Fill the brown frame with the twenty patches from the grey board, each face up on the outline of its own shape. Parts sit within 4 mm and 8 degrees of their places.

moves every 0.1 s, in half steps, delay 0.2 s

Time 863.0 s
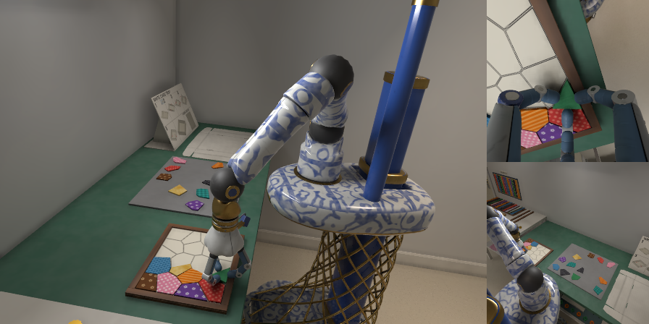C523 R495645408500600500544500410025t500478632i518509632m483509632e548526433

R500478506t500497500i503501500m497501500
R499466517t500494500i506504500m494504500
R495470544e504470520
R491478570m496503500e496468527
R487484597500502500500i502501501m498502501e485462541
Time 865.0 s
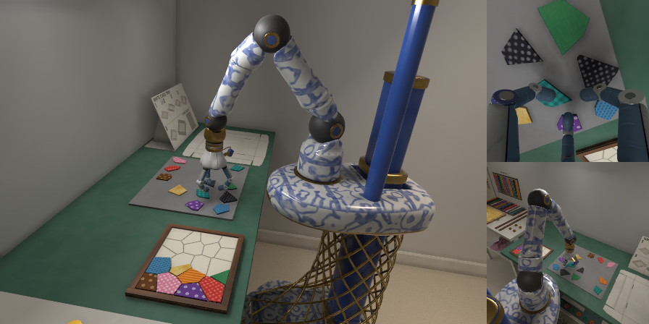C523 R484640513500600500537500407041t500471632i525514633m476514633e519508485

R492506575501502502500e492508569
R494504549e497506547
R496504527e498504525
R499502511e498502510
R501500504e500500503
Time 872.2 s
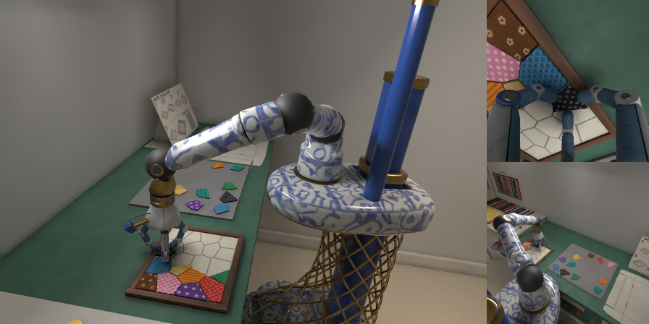C523 R457645429500600500475500597032t500475632i520512632m479512633e530547431

R500496500i501501500m499501500
R500488503t500498500i502501500m498501500
R501474507t500497500i504502500m496502500
R503462516t500493501i507504501m493504501
R511466541500502500500t500495501
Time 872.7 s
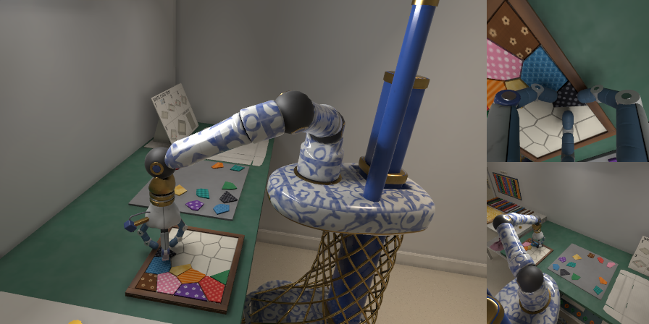C523 R457643429500600500474500596035t500473633i522513633m478513633e530546431

R517476570500504500500m496502500e513464510
R521482597500506500500t500499500i502501500
R525488614500506500500
R529492625500506500500e489462530
R530498629502506499500
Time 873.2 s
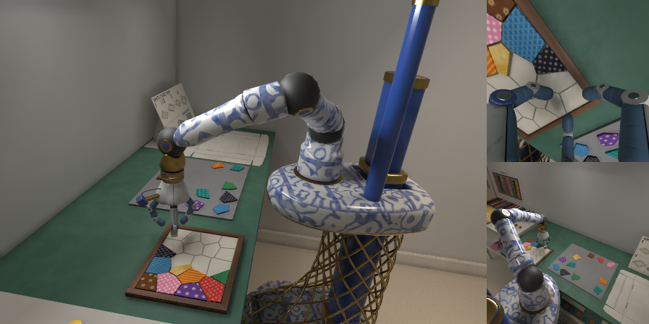C523 R461636447500600499477500597049t500468633i528516633m472516633e532536434

R528504627503506500500
R527510629503506500500e465482542
R527516629502508499500e456490544
R527518623500508500500e452496548
R526518612500506500500
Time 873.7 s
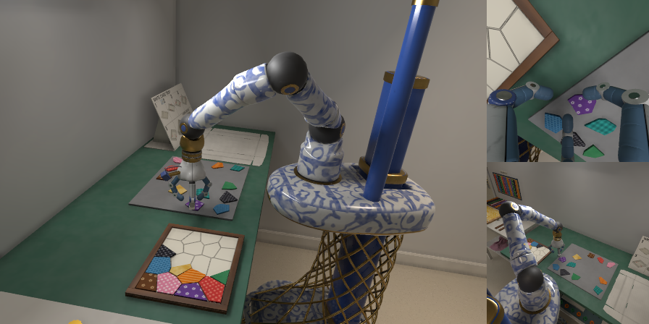C523 R469637483500600500483500599049t500468633i528516633m472516633e526527445

R521518597503504500500
R516516572503504500500
R510512549
R507508528
R503504513
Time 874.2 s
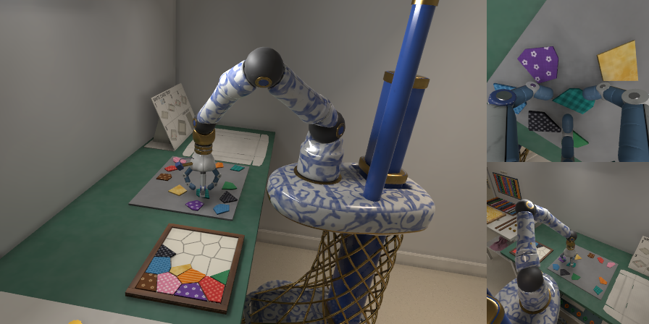C523 R476642509500600500488500599049t500468633i528516633m472516633e514527458

hold
hold
hold
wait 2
R500506503500502500500t500496504i503502504m497502504
R498512504
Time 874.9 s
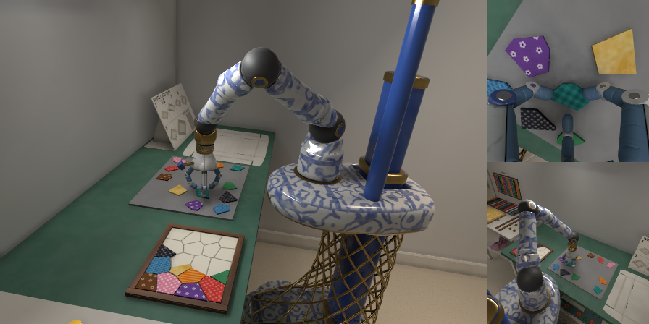C523 R476642512500600500488500599049t500468633i528516633m472516633e512527461

R498516504t500497503
R498514501
R500508500
R500504500
Rt500501499
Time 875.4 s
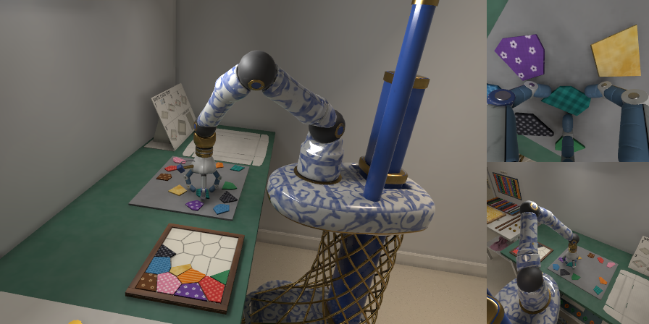C523 R476646513500600501489499599056t500464637i531518637m469518637e510529461

Rt500500499
Rt500499500
Rt500499501
Rt500502499i497499497m503499497
R502508499t500506496i495497496m505498496
R500510500497502500500e494510500
Ri496498498m504498498
R500504500500500500500t500499502i499500500m501499500
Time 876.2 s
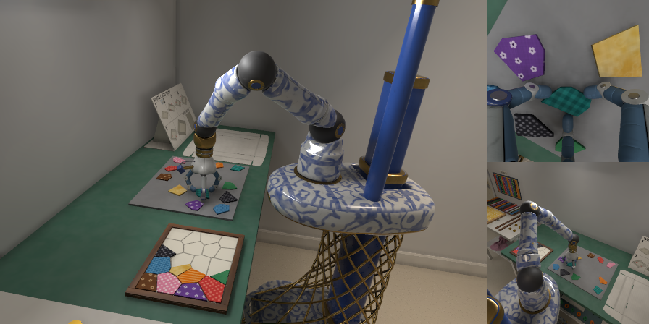C523 R476646512500600500488499599051t500466635i529517634m471517634e509529462

Rt500501502i496498499m504498499
R500502500
R500498500t500503499i495497497m506497497
R500492500
R500476494i494498497
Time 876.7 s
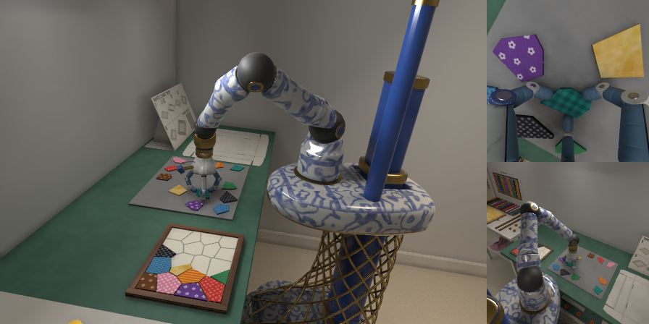C523 R476647512500600500489500599048t500467635i528515633m472516633e509530461

R502464480t500503499i493499498
R504468452500504500500
R505478422502508499500m507497498e549488449
R507484393502510499500e561496433
R509488370500510497500e572498430
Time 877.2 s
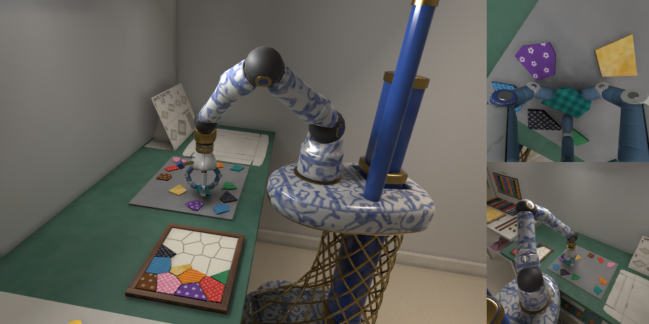C523 R476640507499600500490500600047t500469634i527514633m472515633e515526458

R511494360499512498500m507497497e574504433
R510498359500512500500e574510438
R511502358499512498500i493499498e569516445
R511506358499512498500e561524451
R509510362500512500500e554530455
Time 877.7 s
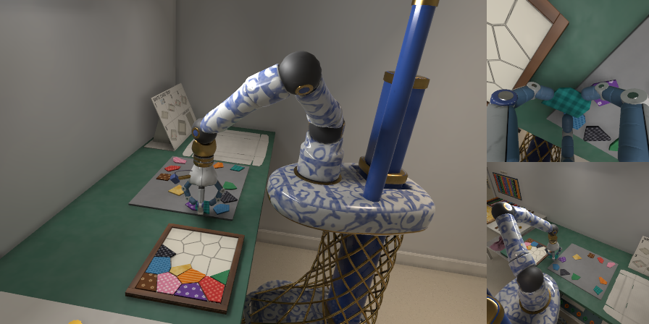C523 R478638472500600501501499600047t500469634i527515633m472515633e535526439

R509512365500512500500i493500498e546534461
R509512377499512498500e534534469
R506512396497510500500e525530477
R504510421497506500500e514524483
R502508446498504501500
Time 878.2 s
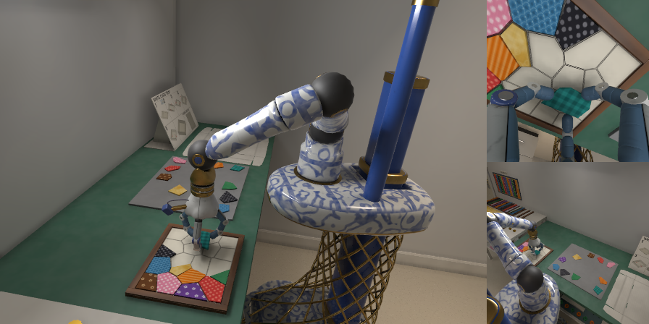C523 R481640434500600501512499599047t500469634i527515633m472516633e549535427

R501504470498504501500
R501502489
R499500498
hold
hold
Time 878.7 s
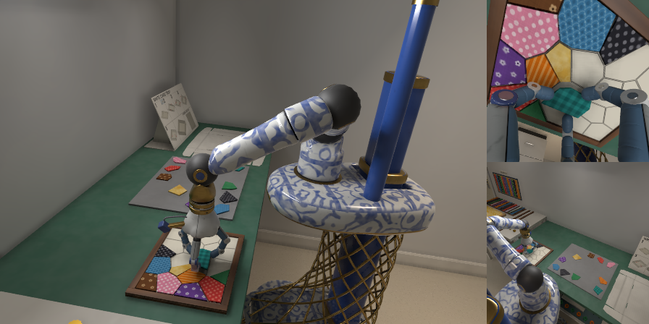C523 R481642420500600500516500599047t500469634i527515633m472516633e552539424

R500500500
Rt500502498
hold
hold
R497502500500502500500m507498497
R497506500500506500500
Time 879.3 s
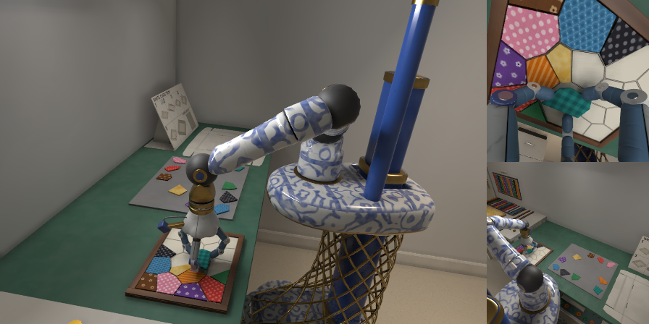C523 R481642420500600500516500599047t500469633i527515633m472516633e552539424

R499508498
R499508498500502500500m508497497
R500506500t500502500
hold
Rm508498497
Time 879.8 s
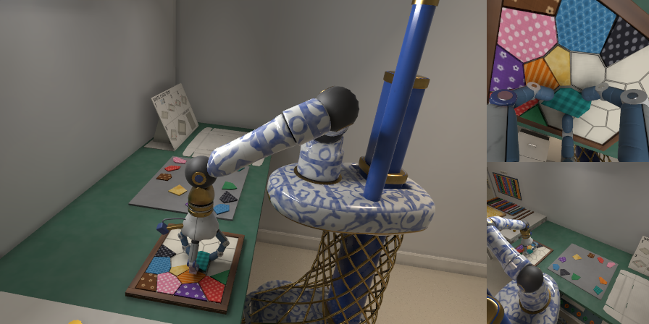C523 R481644420500600500519500598047t500469633i527515633m472516633e551541424

hold
hold
Rt500501500i497500499m504499499
R500498500t500499500i499500500m500499500
R499494498i501500500m499500501
R500486500t500498502i502501500m498501502
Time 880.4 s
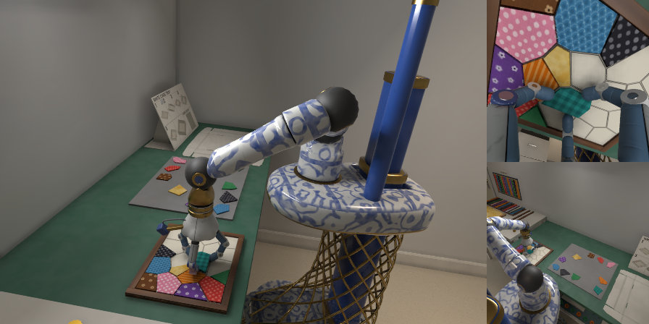C523 R481644420500600500520500598047t500469634i527515633m472516633e551541424

R501474507t500499501i502501501
R503464519500498500500t500499501i502502502m499501501
R509468545500492500500t500499500
R515480574500488500500e504464517
R519486601500484500500t500499500e499460524
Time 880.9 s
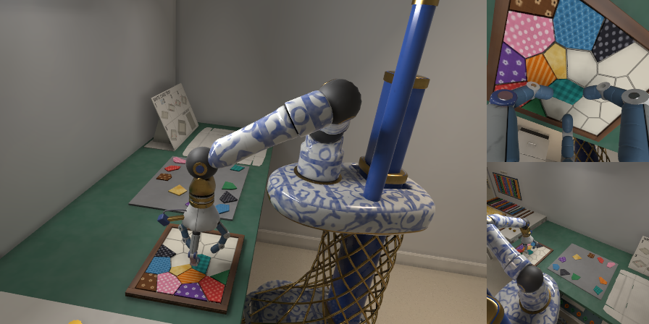C523 R481638423500600500518500598051t500467635i529517635m470517635e552537425

R523488624500480500500t500499500e489452533
R525492633500480500500e478452539
R526498634500480500500e468456543
R526504637503480500500
R526510637503478500500
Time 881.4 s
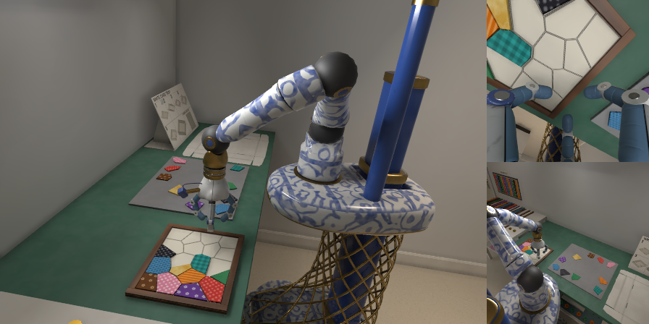C523 R488635454500600499501501600053t500466635i530518635m470517635e550524434

R525514636500478500500e434478555
R524518631500480500500
R522518620503482500500
R518518602503484500500
R514516579501488502500
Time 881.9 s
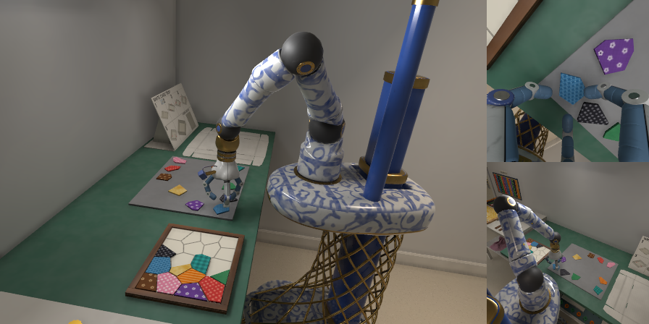C523 R495639491500600499481501598053t500466635i530518635m470517635e534516449

R511512553501492502500
R507506530e482508510
R503502513502498499500e492508499
Re497504500
R498500501
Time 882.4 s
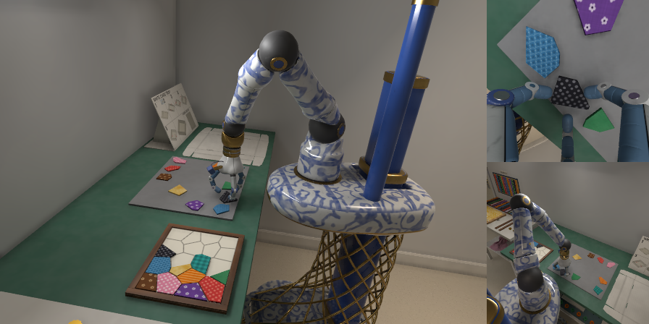C523 R499642507500600500473500596053t500466635i530518635m470517635e521516461

hold
hold
hold
R502508499t500499501i501500501m500501501
R502516499
R502520499
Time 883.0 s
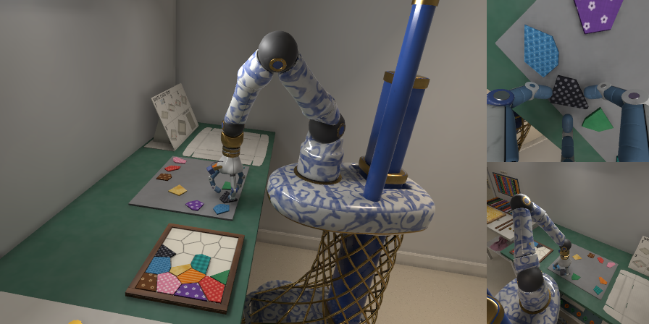C523 R499642507500600500473500596053t500466635i530518635m470517635e521517460

R500518500
R499512498
R500506500
hold
Rm500500501
